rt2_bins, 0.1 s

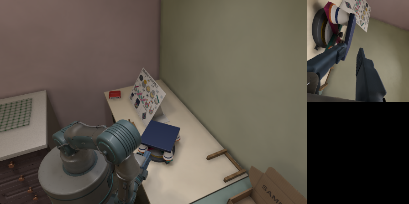R 378 -25 183, 51 86 0, 0 0 100, 32. Base. Camera 305 -670 1022, 13 78 -61, 99 -16 0

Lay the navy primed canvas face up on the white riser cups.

1 128 128 128 128 128 128 164 128 128 128
